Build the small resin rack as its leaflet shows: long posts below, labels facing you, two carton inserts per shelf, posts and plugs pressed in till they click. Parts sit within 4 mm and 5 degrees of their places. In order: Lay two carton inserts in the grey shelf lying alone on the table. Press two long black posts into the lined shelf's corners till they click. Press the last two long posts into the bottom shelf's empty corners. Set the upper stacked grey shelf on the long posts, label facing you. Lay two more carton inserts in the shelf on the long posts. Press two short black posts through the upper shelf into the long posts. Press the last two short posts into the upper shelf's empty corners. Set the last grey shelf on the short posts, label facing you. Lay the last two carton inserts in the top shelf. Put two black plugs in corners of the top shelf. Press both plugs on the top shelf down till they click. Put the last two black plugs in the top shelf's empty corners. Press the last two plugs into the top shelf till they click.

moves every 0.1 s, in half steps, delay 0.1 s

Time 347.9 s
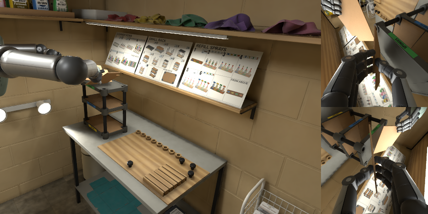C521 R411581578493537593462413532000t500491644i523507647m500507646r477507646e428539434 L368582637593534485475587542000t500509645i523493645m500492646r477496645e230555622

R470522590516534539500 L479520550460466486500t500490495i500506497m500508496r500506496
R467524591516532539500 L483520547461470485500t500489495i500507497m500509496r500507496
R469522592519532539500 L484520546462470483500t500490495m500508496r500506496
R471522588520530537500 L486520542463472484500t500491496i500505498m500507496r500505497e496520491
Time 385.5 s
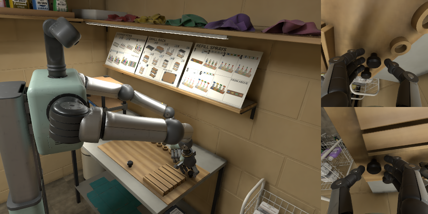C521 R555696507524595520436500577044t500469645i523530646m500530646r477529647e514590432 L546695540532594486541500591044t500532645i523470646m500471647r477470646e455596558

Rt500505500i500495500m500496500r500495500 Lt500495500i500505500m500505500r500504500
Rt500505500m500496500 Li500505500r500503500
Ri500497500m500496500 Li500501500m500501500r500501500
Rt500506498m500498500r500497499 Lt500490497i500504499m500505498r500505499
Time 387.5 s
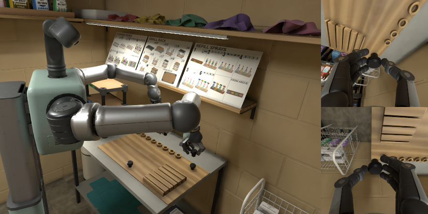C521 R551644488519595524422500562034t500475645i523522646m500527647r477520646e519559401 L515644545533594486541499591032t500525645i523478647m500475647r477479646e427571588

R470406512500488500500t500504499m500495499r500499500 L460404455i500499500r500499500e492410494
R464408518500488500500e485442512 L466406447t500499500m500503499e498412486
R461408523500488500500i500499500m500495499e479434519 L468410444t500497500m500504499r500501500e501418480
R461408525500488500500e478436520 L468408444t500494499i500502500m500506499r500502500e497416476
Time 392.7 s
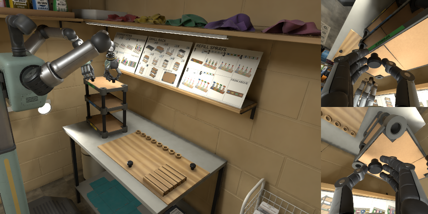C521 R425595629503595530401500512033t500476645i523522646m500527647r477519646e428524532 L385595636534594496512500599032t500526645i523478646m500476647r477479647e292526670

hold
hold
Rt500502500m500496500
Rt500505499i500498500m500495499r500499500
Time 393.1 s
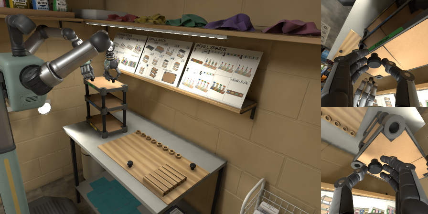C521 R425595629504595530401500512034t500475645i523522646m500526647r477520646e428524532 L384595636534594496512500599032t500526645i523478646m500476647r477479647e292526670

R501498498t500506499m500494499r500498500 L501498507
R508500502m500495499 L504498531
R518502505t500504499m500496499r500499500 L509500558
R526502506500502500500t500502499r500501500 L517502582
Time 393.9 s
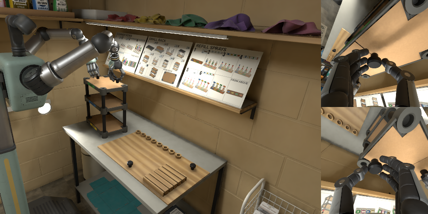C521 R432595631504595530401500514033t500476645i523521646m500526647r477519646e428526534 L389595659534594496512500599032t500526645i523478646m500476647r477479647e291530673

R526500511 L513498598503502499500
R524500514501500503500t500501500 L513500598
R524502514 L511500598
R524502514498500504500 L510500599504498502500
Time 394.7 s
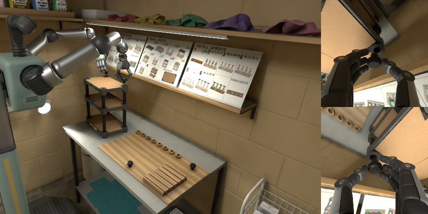C521 R443597638500596530401496514034t500475645i523522646m500527647r477520646e426528542 L395596700533594496512500599032t500526645i523478646m500476647r477479647e302532671

hold
hold
hold
hold
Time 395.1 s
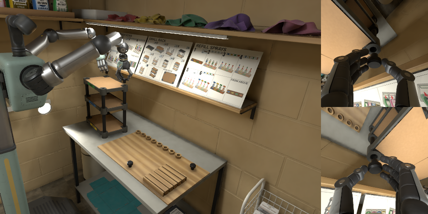C521 R443597638500595530401496514034t500475645i523522646m500527647r477520646e426528542 L395596702533594497512499599032t500526645i523478646m500476647r477479647e303532671

hold
R499500497 L499500497
R500500496 L499500497
hold
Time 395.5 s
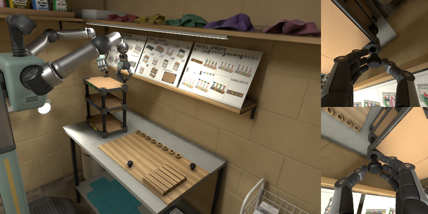C521 R444597638500595530401496514034t500475645i523522646m500527647r477520646e426528542 L395596702533594497512499599032t500526645i523478646m500476647r477479647e303532671

R499498497
hold
R499500497
R498506499501500498500 L496506494503500499500
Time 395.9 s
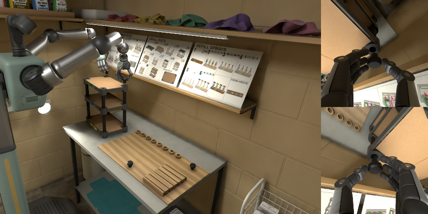C521 R444597638500595530401496514034t500475645i523522646m500527647r477520646e426529543 L396596702534594497512499599032t500526645i523478646m500476647r477479647e304532671

R497514501502500496500 L495516488
R496518500 L495520488503498499500
R496518498 L496518494
R499516497 L497516496
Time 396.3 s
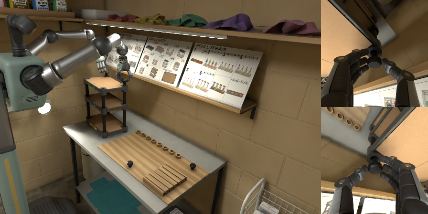C521 R443600639502595530401498514034t500475645i523522646m500526647r477520646e427530542 L395599701534594499511497599032t500526645i523478646m500476647r477479647e301534672

R502516496 L499514497
R500510496 L499510497
hold
R497500496
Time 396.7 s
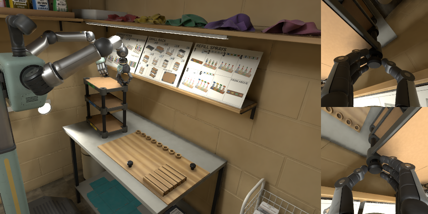C521 R444603639502595531401497514034t500475645i523522646m500526647r477520646e428532542 L395602701534594499511497599032t500526645i523478646m500476647r477479647e300535673

hold
Lm500502500
Rt500501500m500499500 Lt500499500m500501500
Rt500499500m500501500 Lt500501500m500499500
Ri500501500r500501500 Li500499500r500499500
Ri500502500m500501500r500502500 Lt500501500i500498500m500499500r500498500
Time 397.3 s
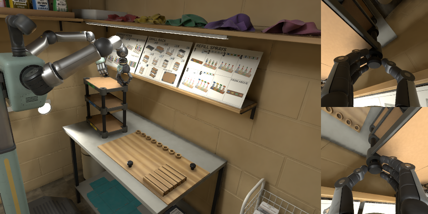C521 R444603639502595531401498514035t500474646i523522646m500527647r477520646e428532542 L395602701534594499511497599034t500526646i523478646m500475647r477479647e300535673

Rt500498500m500502500 Lt500502500m500499500
Rt500497500i500503500m500503500r500503500 Lt500503500i500497500m500497500r500497500
Rt500494500i500506500m500506500r500508500 Lt500506500i500494500m500494500r500493500
Rt500493500i500508500m500506500r500509500 Lt500506500i500492500m500493500r500491500
Rt500494499m500504500r500508500 Lm500496500
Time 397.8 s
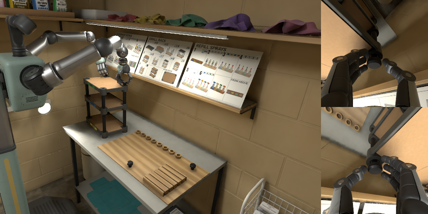C521 R444603639502595530401497514041t500472646i523525647m500530647r477524646e428532542 L395602701534594499511497599039t500529646i523475647m500472647r477475647e300536673

R499498497t500497499m500501500
Rm500499500 Lt500501499
L500496496
R495478497496500498500 L502478496498500508500
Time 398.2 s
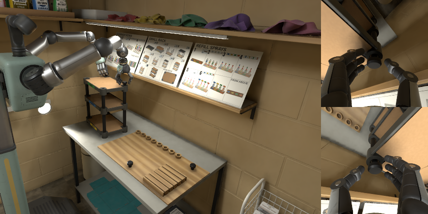C521 R444603639502595531401497514049t500467645i523532647m500533647r477532646e428532542 L395602701534594499511497599047t500533645i523468647m500468647r477468647e300535673

R487456498490500497500 L504456493498500517500
R468462502490500497500e463470533 L504460470498500513500e548468466
R447484502e478482518 L497484445e504482488
R454496502 L491496455
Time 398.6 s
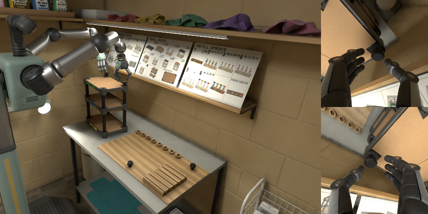C521 R439597639503597525401500514048t500467645i523532647m500533647r477532646e423527546 L396596697526596497512500599047t500533645i523468647m500468647r477468647e308530668

R478498500 L494498481
hold
hold
hold
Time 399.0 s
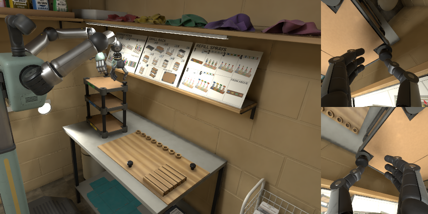C521 R435597640504597525401500514048t500467645i523532647m500533647r477532646e422526547 L395596694526596497511500599047t500533645i523468647m500468647r477468647e305529668

hold
hold
R496496494 L494496495
hold
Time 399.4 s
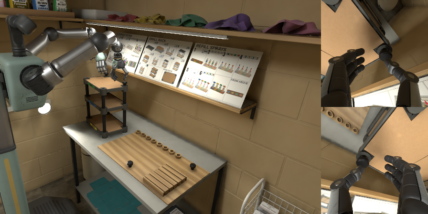C521 R435597640503597525401500514048t500467645i523532647m500533647r477532646e422526547 L395596693526596497512500599047t500533645i523468647m500468647r477468647e305529668

hold
hold
R499510497 L500510496
R498518499 L498520495
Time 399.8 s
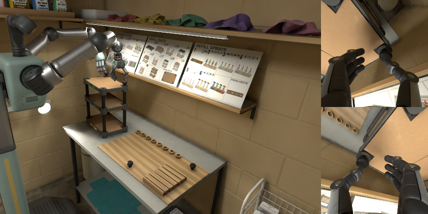C521 R435597640503597525401500514048t500467645i523532647m500533647r477532646e422526546 L395596693526596497512500599047t500533645i523468647m500468647r477468647e305529668

R498520499 L498522495
R497518501 L499522493
R497524501 L501524494499500502500
R496524503 L503524495
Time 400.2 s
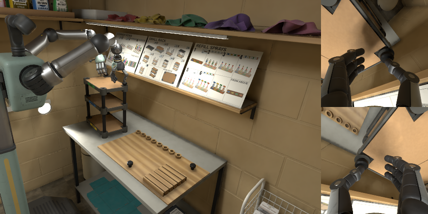C521 R434601640504597525401500514049t500466645i523532647m500533647r477532646e424528547 L394600693527596498511499599049t500535644i523468647m500468647r477468647e304531670

R496528503 L505530494t500498501
R497532505t500501501 L505534494
L504528496t500496501
R499522506t500503501 Lt500495501
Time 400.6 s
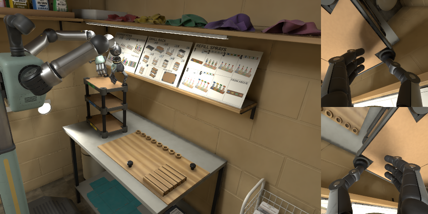C521 R434603640506597526401502514051t500464644i523532647m500533647r477532646e424529548 L395602692527596501511496599051t500537645i523468647m500468647r477468647e305532670

Rt500504501
Lt500493501
R500520504t500505501 L504524497
R501506503 L503510499t500492501
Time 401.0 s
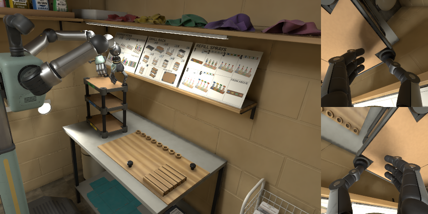C521 R434603640507597525401503515051t500464645i523532647m500533647r477532646e424529548 L395602692527596501511496599051t500537645i523468647m500468647r477468647e305532670

R502492501t500505501 L502496501t500492500
R503476499t500505501 L499482502t500492500
R506466492 L496472503
R523478485t500499500 L495476520t500501500
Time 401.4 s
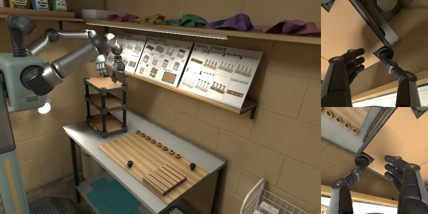C521 R435600641504597525401500514046t500469646i523532647m500533647r477532646e423528548 L395600694526597498511499599044t500530645i523468647m500468647r477468647e306532669

R539500484500500500500t500498499 L497496537500500500500t500504500
R538518492490500502500t500497499 L503518535502500510500
R522528500483500503500 L507528521502500519500
R509532505479500503500e451508576 L505530507502500523500e594506456
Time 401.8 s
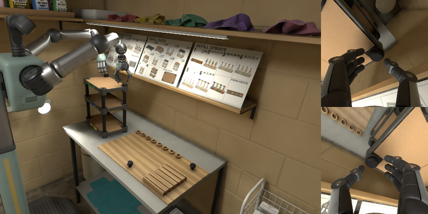C521 R442601639503598520401500514048t500467645i523532647m500533647r477532646e423528549 L395600700521598498512500599046t500532645i523468647m500468647r477468647e311531667

R502528501477500502500e440506579 L503524499503500524500e586506449
R495510497487500500500e457508554 L498508495e559506467
R494500495 Le528508485
hold
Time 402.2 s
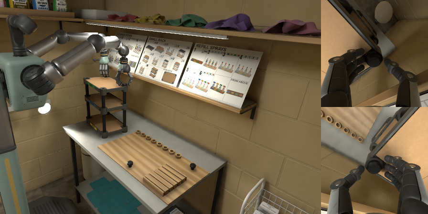C521 R443606639501600508401500514049t500466645i523532647m500533647r477532646e414529562 L396605701508600499512500599047t500533645i523468647m500468647r477468647e326532659

hold
hold
hold
R499502497 L498504499
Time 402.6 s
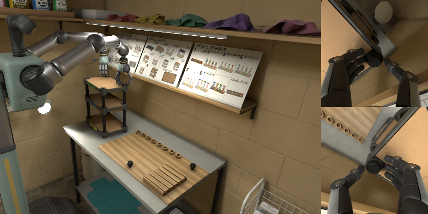C521 R443606639501600508401500514049t500466645i523532647m500533647r477532646e413529562 L396605701508600499512500599047t500533645i523468647m500468647r477468647e326532659

R499502497 L496504498
hold
R497500496
hold
hold
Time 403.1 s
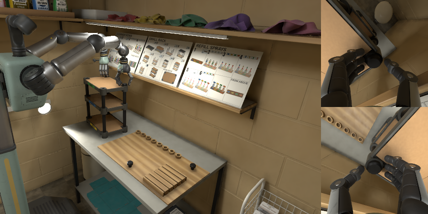C521 R443606639501600508401500514049t500466645i523532647m500533647r477532646e413530562 L396605701508600499512500599047t500533645i523468647m500468647r477468647e326532659

Rt500502500i500498500m500497500r500498500 Lt500497500i500502500m500503500r500503500
Rt500505500i500495500m500494500r500495500 Lt500494500i500505500m500506500r500506500
hold
Rt500505500i500495500m500494500r500495500 Lt500494500i500505500m500506500r500506500
Rt500505500i500495500m500494500r500495500 Lt500495500i500505500m500501500r500505500
Rt500505500i500495500r500495500 Lt500498499i500501500m500502499r500501499
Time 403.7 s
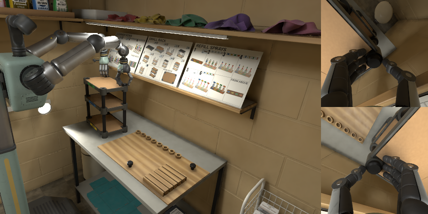C521 R443606639501600508401500514039t500470645i523527647m500527647r477527646e413530562 L396605701508600499512500599038t500528645i523473647m500472647r477474647e326532659

Rt500502500i500499500m500498500r500499500 Lt500493498i500503500m500505499r500504499
Rt500508498i500497499m500495498r500497499 Lt500492497i500503499m500507498
Rt500514495i500494498m500491497r500494498 Lt500491497r500504499
Rt500515495i500493498 Li500503499m500508498r500503499
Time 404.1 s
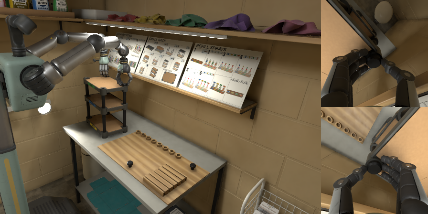C521 R443606639501600508401500514033t500474645i523523646m500524647r477523646e413530562 L396605702508600499512500599033t500524644i523477646m500473647r477478646e326532659

R497498496i500494499m500490498r500494499 Lt500491498
R497494496t500512497r500497500 L498494495i500502500m500508499r500502500
R496490498t500510497i500499500m500490498r500499500 L498492495502500501500
R495492497500500500500t500508498i500501500m500491498r500501500 L498492495t500492498m500507499
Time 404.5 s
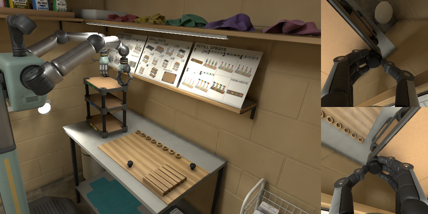C521 R444606639501600508401500514031t500477644i523517645m500526647r477517645e413530562 L396605702508600499512500599032t500523645i523479646m500473647r477481645e327532659

Rt500505499i500502500m500492498r500503501 Lt500494498m500507499
Rt500503499i500503501m500493498r500504501 Lt500496499i500498500m500506499r500498500
Rt500502500i500503501m500494499 Lt500498499m500505499
R496498498 Lt500499500i500497501r500497501
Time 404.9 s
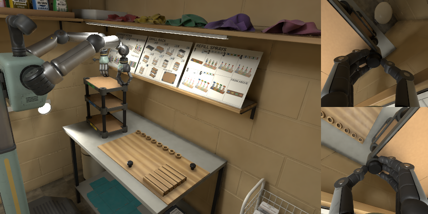C521 R443605639501600508401500514032t500475645i523519645m500525647r477520645e413529562 L396605702508600500512500599032t500523645i523479646m500473647r477481646e327532658

R497502496m500493498 L497502496
R497504496t500504499 L497504496t500497499m500506499
Lt500496499
Li500501500r500501500
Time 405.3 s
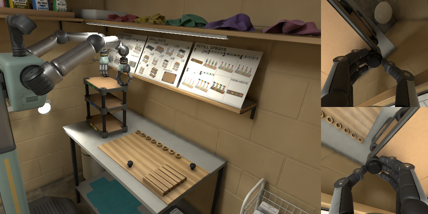C521 R443606639501600508401500514032t500474645i523520646m500524647r477521646e413530562 L396605701508600500512499599033t500524645i523477647m500473647r477478646e327532658

Lm500505499
hold
Lt500497499
Li500499500r500499500
L496496496t500498499m500504499
hold
L496496494
Lt500496499m500505499
Lt500494499i500501500m500506499r500501500
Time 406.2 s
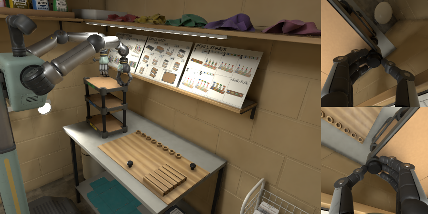C521 R443606640501600508401500514032t500474645i523520646m500524647r477521646e413530562 L396605701508600500512499599034t500525645i523477647m500474647r477478646e327532658

Rm500495499
Rt500502499m500498499 Lt500497500m500502500
Rt500499500m500501500 Lt500501500i500499500m500499500r500499500
Ri500501500r500501500
Rt500499500 Lt500502499i500498500r500498500
Rt500499500i500502500m500501500r500502500 Li500498500m500499500r500498500
Rt500498500i500503500m500502500r500503500 Lt500502500i500497500m500498500r500497500
Rt500494500i500507500m500505500r500506500 Lt500506500i500494500m500494500r500493500
Rt500493500i500509501m500506500r500508501 Lt500507500i500493500m500494499r500491500
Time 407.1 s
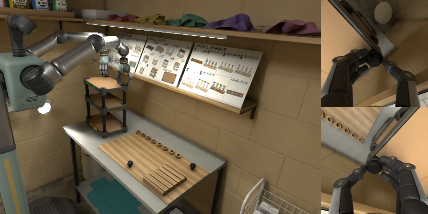C521 R443606640501600508401500514036t500472645i523522646m500526647r477523646e413530562 L396605701508600500512499599037t500527645i523475647m500472647r477477646e327532658

Rt500495500i500508501r500507501 Lm500496499r500493500
Rr500505501 Lm500499499
Ri500503500r500503500
hold
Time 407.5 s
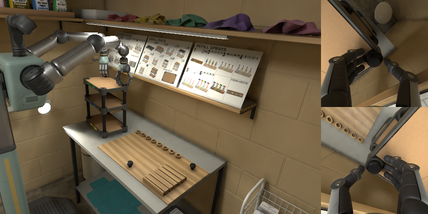C521 R443606640501600508401500514047t500467645i523531647m500532647r477530647e413530563 L396605701508600500512499599048t500533645i523468647m500467646r477469647e327532658

R498488490510500498500 L488490492498500490500
R496468482526500497500 L479472485496500473500
R488454471533502497500 L464460473497500467500
R479464458521502497500 L441472448497500479500
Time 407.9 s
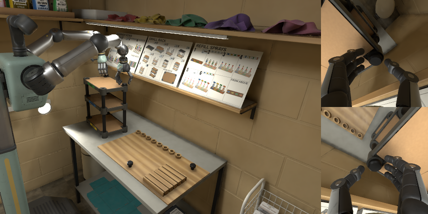C521 R443602638503598520401500514048t500467645i523532647m500532647r477532646e419527553 L394601700520598498511500599048t500533645i523468647m500468646r477468647e315530665

R475484447507502499500 L423490430
R478496446 L422502429498502499500e408504518
R480500447499502502500 L422506429e416504511
R479498444 L421504426e417504505
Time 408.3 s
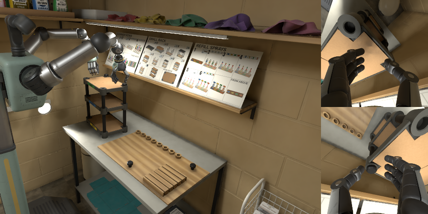C521 R438599627504597526401500515048t500467645i523532647m500532647r477532646e427525535 L377599686527596498512499599048t500533645i523468647m500468646r477468647e288530673

R477494444500502500500 L419504425497502501500e421498496
R482496446 L418504423e425502493
R495500457500502500500 L421508422e434514498
R521506477497504501500 L430520422497502501500e444522501
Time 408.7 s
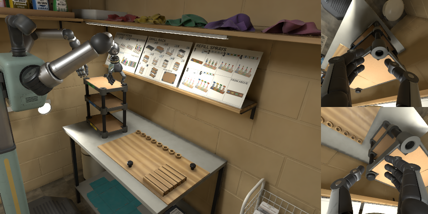C521 R434598616505596526401500517048t500467645i523532647m500532647r477532646e430525524 L360600670527596498513499599048t500533645i523468647m500468646r477468647e268531673

R544514493497506501500 L439530425497504501500
R555516507500506500500 L455532437
R550512512 L470526453499502502500
R527506505 L485512472499502502500
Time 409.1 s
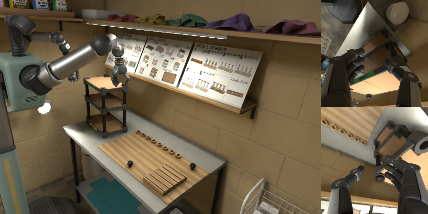C521 R443601616505597525402500521048t500467645i523532647m500532647r477532646e432527523 L348606656527596497514499599048t500533645i523468647m500468646r477468647e257536673

R508500497 L495502488
hold
R497498496
hold
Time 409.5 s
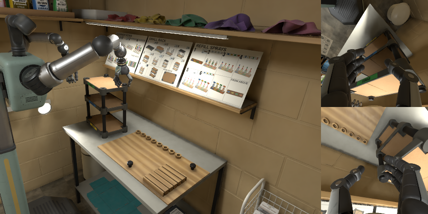C521 R445601616506597525402500521048t500467645i523532647m500532647r477532646e432528524 L347607654526596496515500599048t500533645i523468647m500468646r477468647e256537673

hold
R498498499 L502498501
R496496498
hold
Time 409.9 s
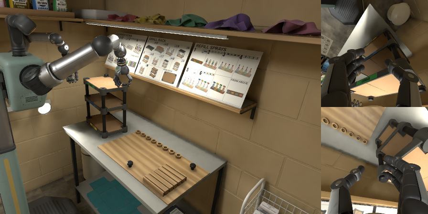C521 R445601616506597525402500521048t500467645i523532647m500532647r477532646e432528524 L347607654526596496515500599048t500533645i523468647m500468646r477468647e256537673

hold
hold
hold
B500497500
B499489500
